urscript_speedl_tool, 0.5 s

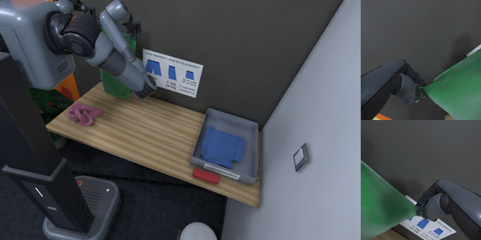R -203 432 1081, 9 97 23, 30 -25 92, 0, tips 14 41 124, 24 52 124, 6 52 126, -13 47 121. L -439 423 1162, 7 96 26, -30 26 -92, 0, tips 16 -37 124, 24 -52 125, 6 -52 125, -13 -48 121. Base. Camera 954, 9 69 72, 99 -14 0

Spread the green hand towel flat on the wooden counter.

speedl(in_tool([-0.020, 0.001, 0.000, 0.00, 0.00, 0.00]), a=5) # right
rq_move(255) # right
set_thumb([0.000, 0.000, 0.000]) # right
set_index([0.000, 0.000, 0.000]) # right
set_middle([0.000, 0.000, 0.000]) # right
set_ring([0.000, 0.000, 0.000]) # right
speedl(in_tool([0.000, 0.000, 0.000, 0.00, 0.00, 0.00]), a=5) # left
rq_move(255) # left
set_thumb([0.000, 0.000, 0.000]) # left
set_index([0.000, 0.000, 0.000]) # left
set_middle([0.000, 0.000, 0.000]) # left
set_ring([0.000, 0.000, 0.000]) # left
set_base([0.000, 0.000, 0.000])
